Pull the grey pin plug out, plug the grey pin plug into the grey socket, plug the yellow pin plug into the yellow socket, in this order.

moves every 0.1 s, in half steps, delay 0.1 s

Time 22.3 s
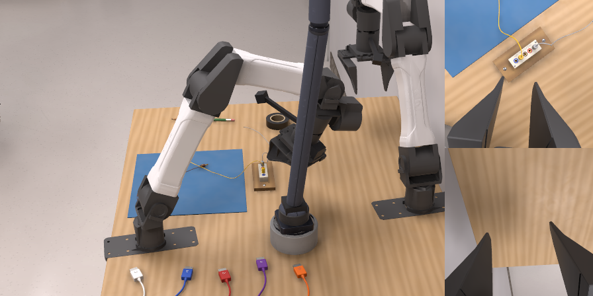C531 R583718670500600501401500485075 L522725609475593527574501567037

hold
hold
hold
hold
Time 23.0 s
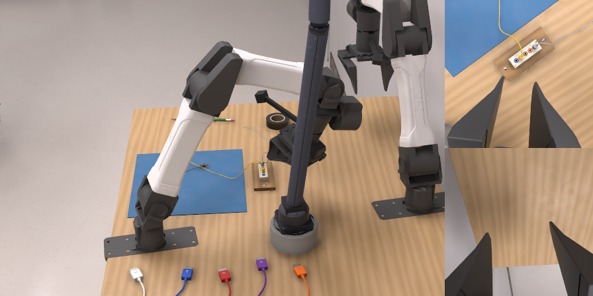C531 R583718670500600501401500485075 L522725609474593527574501567037

done
